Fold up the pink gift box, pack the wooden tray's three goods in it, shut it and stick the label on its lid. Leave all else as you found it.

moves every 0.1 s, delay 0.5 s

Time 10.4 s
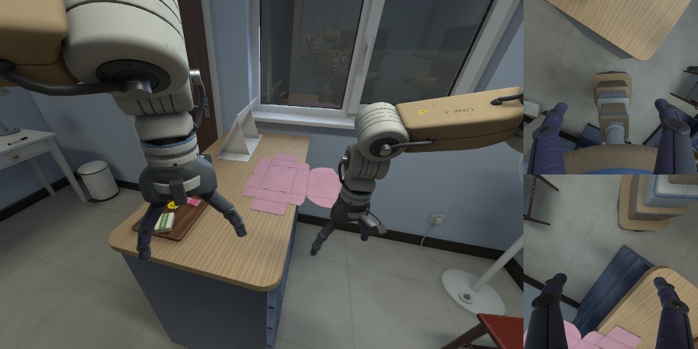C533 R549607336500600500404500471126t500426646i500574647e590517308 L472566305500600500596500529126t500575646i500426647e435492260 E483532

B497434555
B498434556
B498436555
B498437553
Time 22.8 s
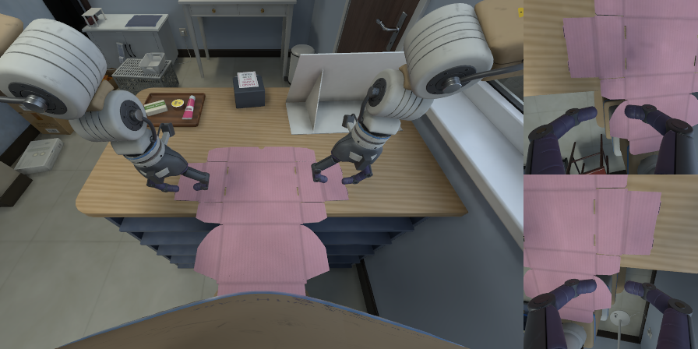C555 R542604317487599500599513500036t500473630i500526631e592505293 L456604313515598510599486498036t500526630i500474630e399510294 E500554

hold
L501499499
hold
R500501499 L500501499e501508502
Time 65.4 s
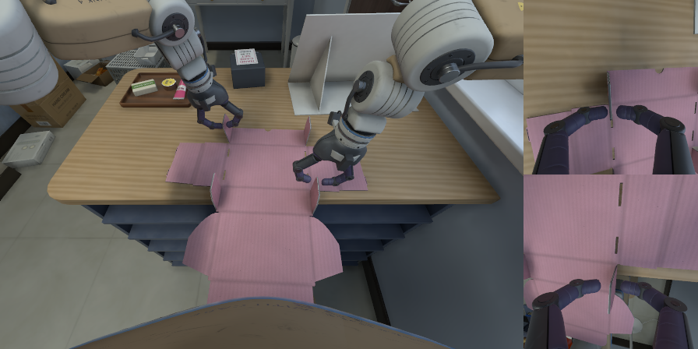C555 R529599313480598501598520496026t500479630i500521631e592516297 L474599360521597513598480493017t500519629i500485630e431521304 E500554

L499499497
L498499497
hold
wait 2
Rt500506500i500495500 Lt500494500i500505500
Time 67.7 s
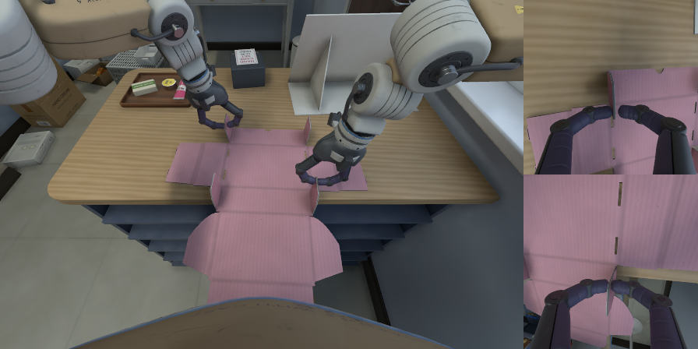C555 R529599314480598501598520496000t500491631i500507631e593516297 L473599360521597513598480493006t500517630i500495630e431521304 E500554

R499501499 L500502498
R499506499 L500507497t500487492i500521485
R499507499 L500509496501500500500
R499506498500499501500 L499508494503500500500i500520488
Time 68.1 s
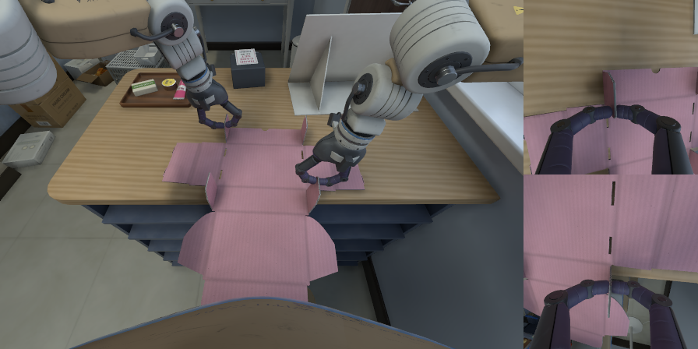C555 R529599314480598501598520496000t500492629i500507630e592516297 L473599360521597513598480493001t500513630i500495630e431521304 E500554

L499507492505500499500
L499507490506500499500
R499505500496499499500 L500507489506500500500
R499504502490499500500 L500507488505500500500
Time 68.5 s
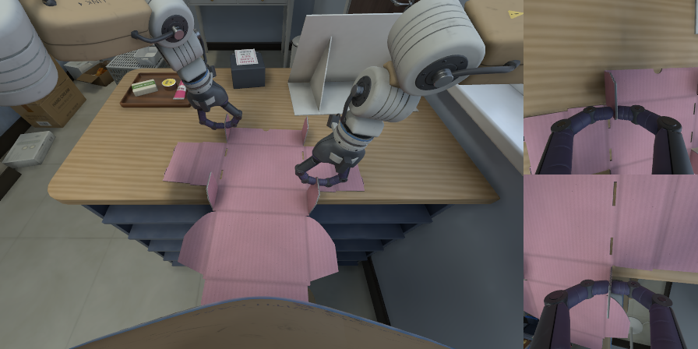C555 R529600314480598501598520496000t500492628i500507629e592517298 L473600360521597514598480493000t500512629i500496628e431521304 E500554

R500504504485500500500 L500507487505500499500
R499504506484500500500 L500508487504500499500
R499504507483499500500 L500508485
R500504508484499501500 L501508484498500500500
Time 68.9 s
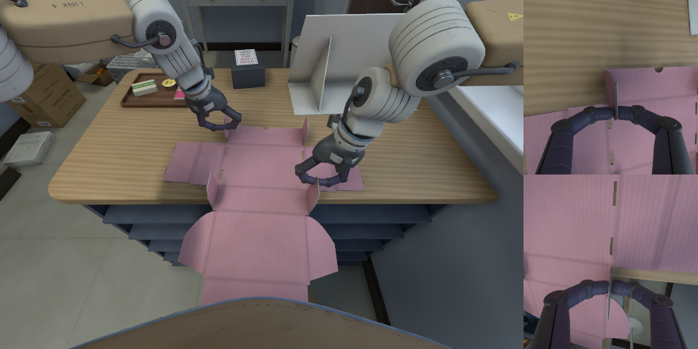C555 R529601314479598500598521496000t500492628i500507629e593517298 L473600359521595522598480491000t500512628i500496628e423521304 E500554

R500505509486500501500 L502509484496500500500
R499506510489500500500 L503510483495501500500
R498506511495500500500e473500503 L502510483494501500500i500521486
R498506512502500500500e487499501 L502511484494500500500
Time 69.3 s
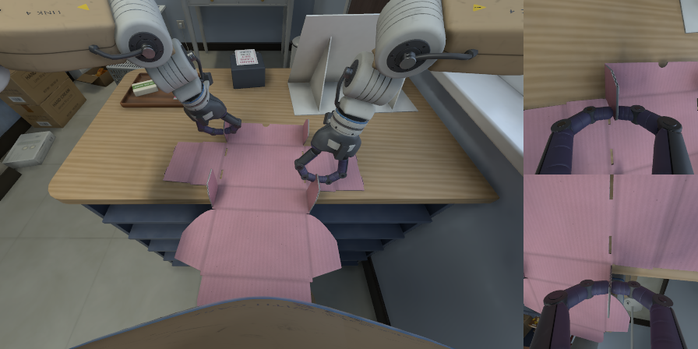C555 R529600316479596480598520492000t500492628i500507628e588519300 L473600355522593530598480490000t500512628i500496629e416521303 E500554

R499507512508500500500e500501500 L503511485494500500500
R499508512512499500500e507503500 L504511486494501499500
R499509513513499500500 L504511489494501499500
R499510512513500500500 L503510491494501500500
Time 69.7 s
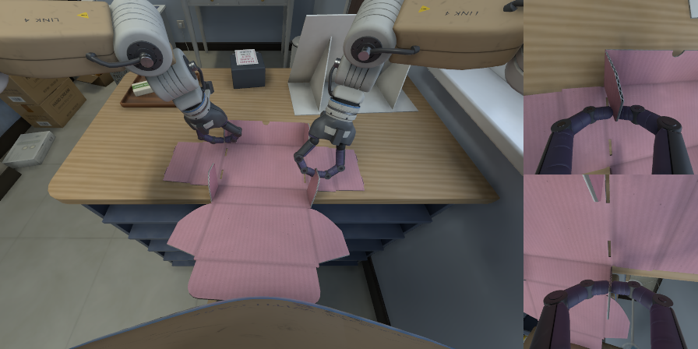C555 R529601319478590462597519488000t500492628i500507629e577520302 L474603349521594525598481491000t500512629i500495629e415522303 E500554

R498511511514500500500 L503510493t500485489i500519487
R498512510515500501500 L503509494
R498511508514500501500 L502507495
R498510505512501501500 L502504496
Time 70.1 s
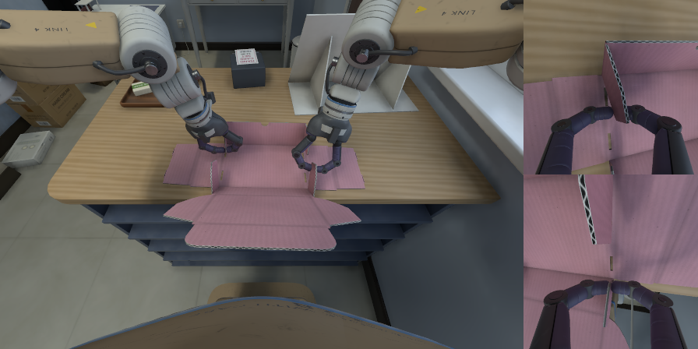C555 R529603325479594472598519491000t500492628i500507630e576519302 L474607344521596518598480493001t500513630i500496629e416524303 E500554

R498510504509501501500 Li500519489
R498509503 L502502497499501499500
R499507502
Rt500514490i500480488 L501501497
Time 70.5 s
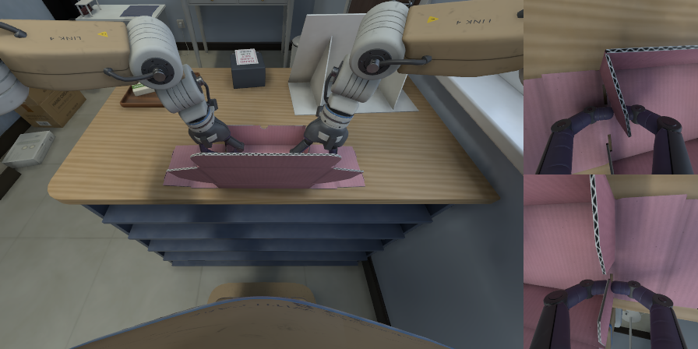C555 R529607330480597491598520495000t500491629i500507629e581520301 L475610342521597514598480494001t500513631i500496628e417526304 E500554

hold
hold
L500496498500500500500t500488492i500514493
L498491499500499500500t500496497i500505498
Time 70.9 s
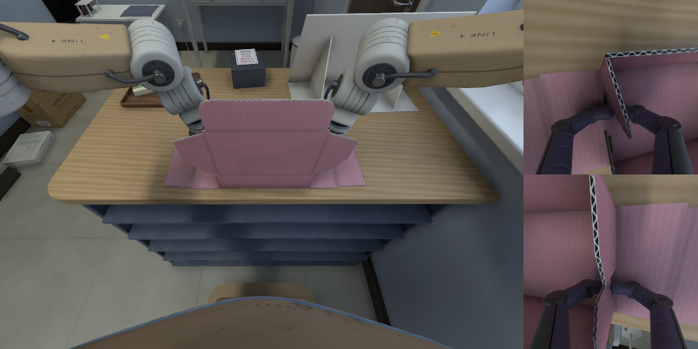C555 R528611332480598500598520496000t500491630i500507628e584522301 L475611342521597513598480494001t500513631i500496628e417527304 E500554

Rt500514489i500481489 L497487500499498500500t500501500i500499500
L497485502t500504500i500497500
L497480506500499500500t500506500i500495500
L497477509500499499500t500514501i500482501
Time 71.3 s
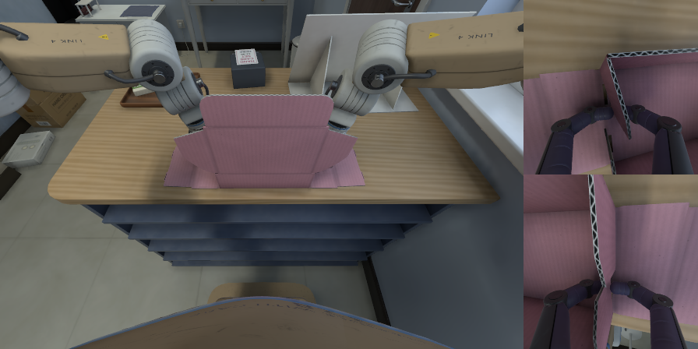C555 R528611332480598500598520496000t500491630i500507628e583522301 L475611342521597513598480494001t500513631i500496628e417527304 E500554

R500501499500500500500 L498471510497496499500t500508500
Ri500483491 L498468509494492498500t500504500
L498466506492489497500t500499499i500494501
L498470502490487496500e515483497
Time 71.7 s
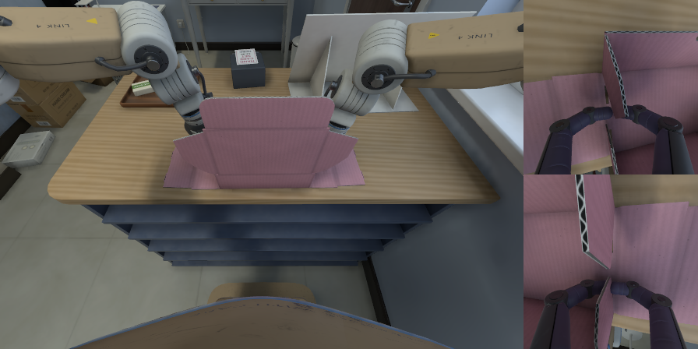C555 R528611332479598501598521496000t500492629i500505628e583522301 L473605343521597513598480496005t500515631i500495629e417524303 E500554

L497482498490486497500e511490498
L495493496491485497500e502497499
L494501495492484497500e496502500
L494502495493484497500e494502500
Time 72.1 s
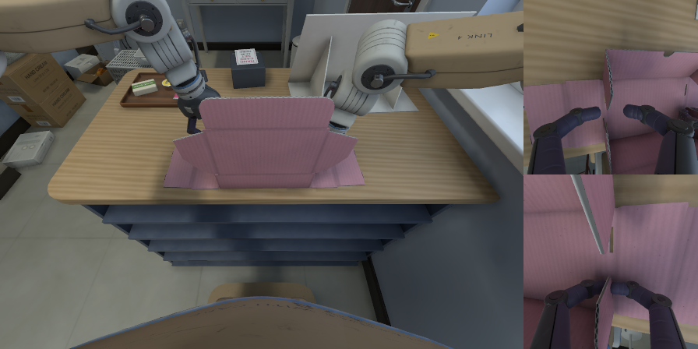C555 R528611332480598501598520497000t500492629i500505628e583522301 L472593347522597509597477506030t500525631i500478630e419518302 E500554

L495501494493485497500
L495501494492484496500
L495501494492484496500
L494501494492485497500e492505500
